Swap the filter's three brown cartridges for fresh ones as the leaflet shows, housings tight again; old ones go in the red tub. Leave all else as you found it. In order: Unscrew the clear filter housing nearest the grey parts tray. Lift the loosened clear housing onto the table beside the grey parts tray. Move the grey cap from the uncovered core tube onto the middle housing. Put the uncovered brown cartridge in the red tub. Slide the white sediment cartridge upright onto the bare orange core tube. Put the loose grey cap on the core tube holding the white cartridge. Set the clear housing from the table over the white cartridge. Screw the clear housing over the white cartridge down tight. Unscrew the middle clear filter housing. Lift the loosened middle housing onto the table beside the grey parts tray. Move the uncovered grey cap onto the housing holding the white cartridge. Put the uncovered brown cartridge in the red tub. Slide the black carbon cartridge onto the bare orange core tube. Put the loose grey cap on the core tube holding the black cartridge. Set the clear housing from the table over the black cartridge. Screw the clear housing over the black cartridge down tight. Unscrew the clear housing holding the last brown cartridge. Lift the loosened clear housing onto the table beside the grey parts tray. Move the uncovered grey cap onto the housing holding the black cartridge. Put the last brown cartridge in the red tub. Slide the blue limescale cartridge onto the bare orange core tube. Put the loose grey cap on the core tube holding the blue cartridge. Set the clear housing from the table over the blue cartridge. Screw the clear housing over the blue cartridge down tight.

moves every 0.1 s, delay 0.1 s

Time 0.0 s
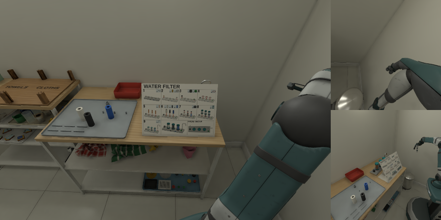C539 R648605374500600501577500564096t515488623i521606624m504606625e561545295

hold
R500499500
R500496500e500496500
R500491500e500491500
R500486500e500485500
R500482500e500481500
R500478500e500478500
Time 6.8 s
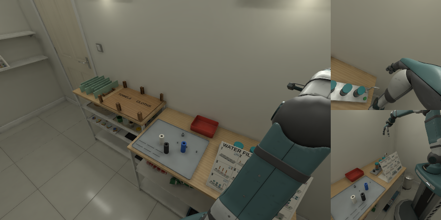C539 R648605374500600500577500564096t515488623i521606624m504606625e562545294

B530500500
B517500500
B506500498
B500500491
B499500481
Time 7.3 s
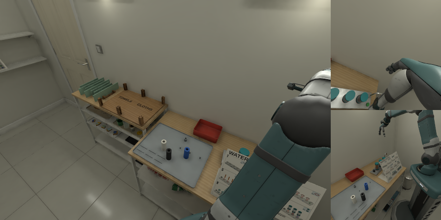C539 R648605374500600500577500564096t515488623i521606624m504606625e561545295

R500500500 B500500469
B500500458
R501500500 B500500448
B500500440
R501500499 B500500432
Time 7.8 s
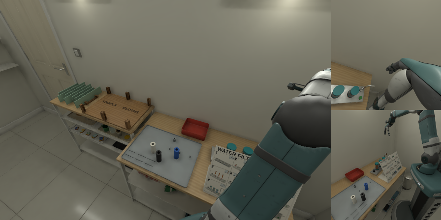C539 R648605374500600500577500564096t515488623i521606624m504606625e561545295

B500500426
B500500421
B500500418
B500500416
B500500415
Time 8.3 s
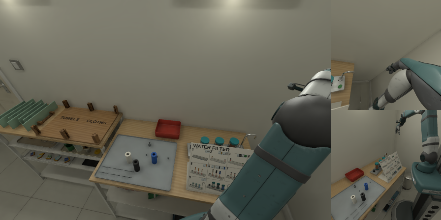C539 R648605374500600500577500564096t515488623i521606624m504606625e561545295

B500500417
B500500420
B500500424
B500500430
B500500437
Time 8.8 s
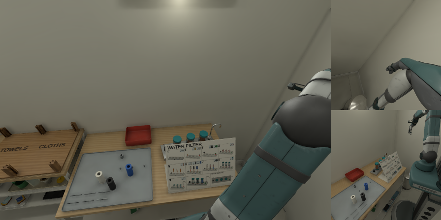C539 R648605374500600500577500564096t515488623i521606624m504606625e561545295

B500500446
B500500455
B500500466
R499500500 B500500476
B500500488
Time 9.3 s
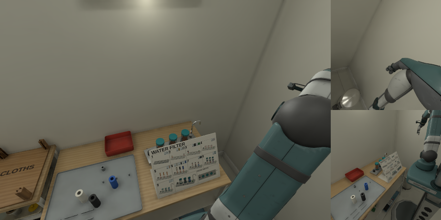C539 R648605374500600500577500564096t515488623i521606624m504606625e561545295

R499500501
hold
hold
hold
R498500500
R490503503501502503500
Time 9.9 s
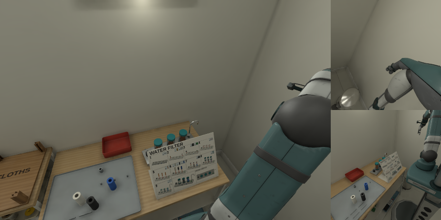C539 R648605374500600501577500564096t515488623i521606624m504606625e561544295

R479506507503505506500
R465511513505509510500
R452513517507512513500
R443516520507514515500
R440518521506515516500
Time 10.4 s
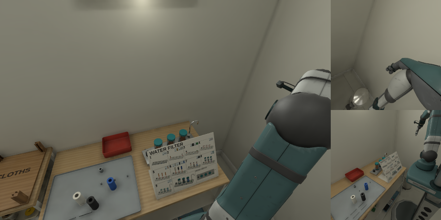C539 R631610380485598509584508553096t515488623i521606624m504606625e554542294

R439519522505515517500
R438519522504515516500
R437518521503515516500
R436518520502515516500
R436519520500515516500
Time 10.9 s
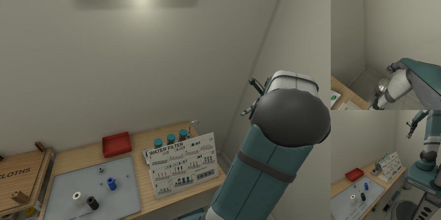C539 R600619391463590524590529531096t515488623i521606624m504606625e547540294

R436519520499515515500
R436519520499515514500
R435519519498516513500
R435519518497516513500
R435520517496516512500
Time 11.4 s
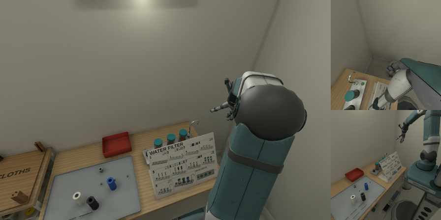C539 R567628401449579535585552506096t515488623i521606624m504606625e541541300

R435521516495516511500
R434521516495517510500
R434521515494517509500
R435521515494517508500
R435523515493517506500
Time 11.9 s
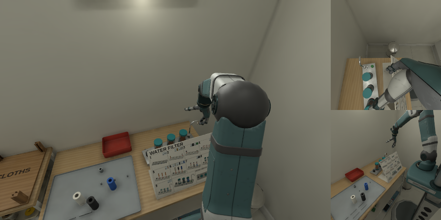C539 R534639409447573543572565477096t515488623i521606624m504606625e533546311

R437526514493517505500
R441534512493517504500
R447542510494516502500
R450547508494515502500
R452548508495515501500
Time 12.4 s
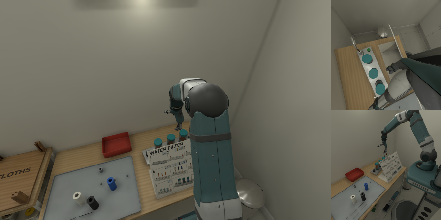C539 R505656415456575549556565449096t515488623i521606624m504606625e521558327

R454547507495514500500
R459543506495513500500
R469534505497510499500
R480524503498507500500
R490516501
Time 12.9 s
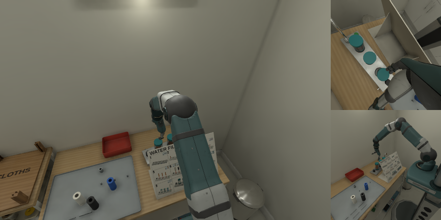C539 R485678418467580551543560433096t515488623i521606624m504606625e510573337

R496512500500501500500
R500507501
R501503500
hold
hold
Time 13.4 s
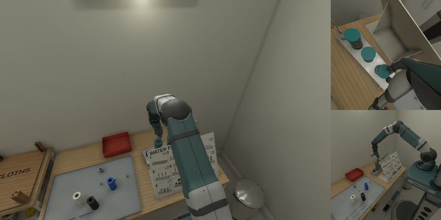C539 R483682419468580551542560432096t515488623i521606624m504606625e509576338

hold
hold
hold
R501499501
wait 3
Rt500506501i501509496m500510498
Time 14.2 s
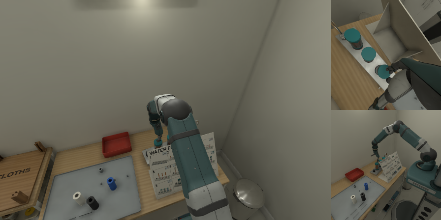C539 R483682419468580551542560432096t515488623i521606624m504606625e509576339

Rt500521501i502514493m500522493
Rt499533502i503511495m500525490
Rt500541500i502511494m500520491
Rt500531499i502510493m500513493
Ri501510493m500509495
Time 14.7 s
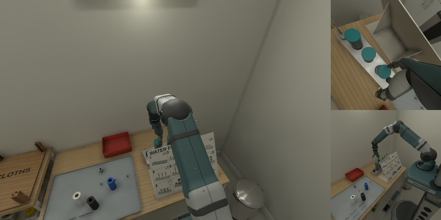C539 R483682419468580551542560432082t515532625i524620618m504637614e509576339

Ri501510493m500508496
Rt500503500i501510493m500506497
Ri501510492
Ri501509492
Ri501509492
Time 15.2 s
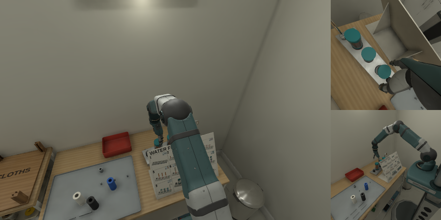C539 R483682419468580551542560432084t515539625i525631610m504646609e509576339

Ri501509492
R500502500t500497500i500503497
R501510499t499494501i500503497
R502520499t499494501
R502531499500501500500t499494501i501503497
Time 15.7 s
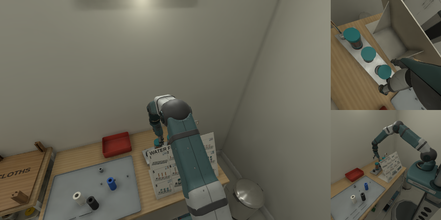C539 R484686419468580551542560432093t514534625i526639603m504646609e509577340

R501537499t499494501i501503497
R500534500t499494501i500503497
R500527500t500494501
R500520500t500494501i500502497
R500515500t500494501i501502497
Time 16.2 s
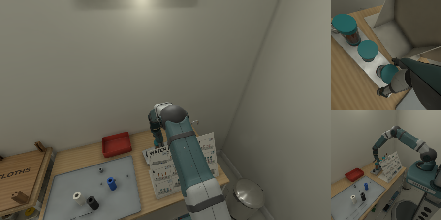C539 R484701419469580551542560432096t513525627i526641600m504646609e507587344

R500509500t500495501
Rt500496501
Rt499498500i500503497
Rt498501500
Rt504497499i499498502m500494504
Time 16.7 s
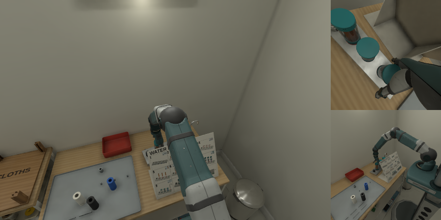C539 R484703419469580551542560432096t512520628i527643598m504646609e507588345

Rt503497500i498494506m500492506
Rt500498500i498496505m500492506
Rt502508500i499497503m500492505
Rt501518499i499497503m500494504
Rt500518498i499497503m500495502
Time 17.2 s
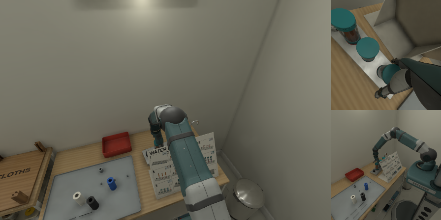C539 R484703419469580551542560432094t516526628i524637605m504633618e507588345

Rt500514498i499497503m500496502
Rt499507498i500496503m500497501
Rt500502499i500495504m500498501
Rt500501500
Rt500503499i500497502
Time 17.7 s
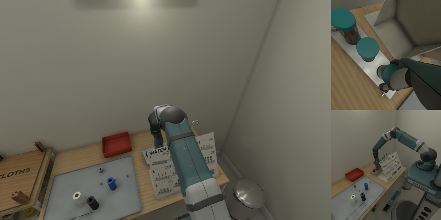C539 R484703419469580551542560432076t515539626i524630610m504629620e507588345

Rt501507498i500497502
Rt502510496i500497502
R500500500500497500500t503514494i500497502m500498500
R498500497500483500500t503516494i499497503m501497501
R496500494500466500500t503515493m501495502
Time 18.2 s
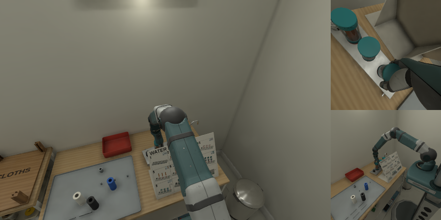C539 R483703419464580548547560436067t518546623i523628612m503630619e507588345

R496500491500451500500t503515492m502494503
R496500489500443500500t503516493m503493504
R498500487501439500500t502512495i500497502m503494503
R501500487501438501500
R503500488501437500500
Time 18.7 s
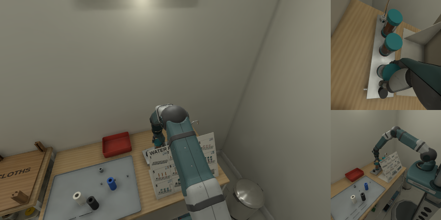C539 R480703412440580498580560502068t520545623i523628612m504628620e509586344

R505500488500437500500
R507500490500437500500
R509500491501438500500
R511500493501438500500
R512500495500438500500
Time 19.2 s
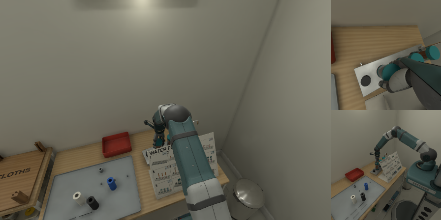C539 R485703404474580446534560573068t520545623i524628612m504628620e510587345

R512500498500438500500
R513500501500438500500
R512500503499438500500
R511500506499438499500
R509500508499438500500
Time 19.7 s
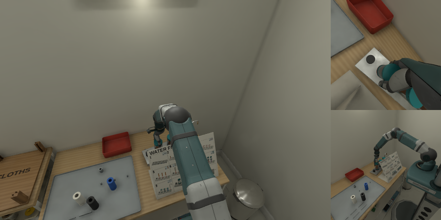C539 R493703405537580453451560564068t520545623i524628612m504628620e510590346

R508500509499438500500
R505500511499438500500
R503500511499438500500
R500500511499438500500i499496503m501501500
R497500511499438500500
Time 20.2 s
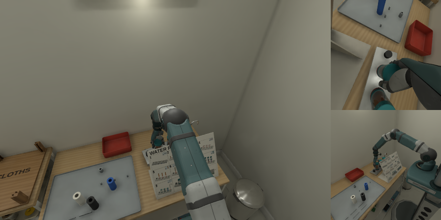C539 R496703413559580511421560486068t520545623i523628612m503629620e509592347

R495500510499438500500m502500500
R493500509500438500500m503499501
R490500507500438500500i501498502m503497502
R489500505500439500500m503495503
R490500502500446500500
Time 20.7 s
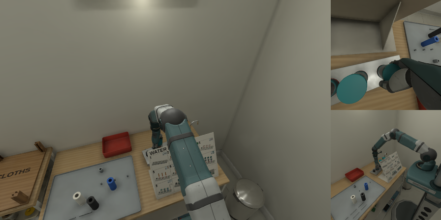C539 R491703420518580557476560424069t519545623i523629612m505630620e507590346

R492500500500458500500
R496500499500475500500m499498500
R499500499t501511495i500498501m499499499
Rm499499499
Rm500498501
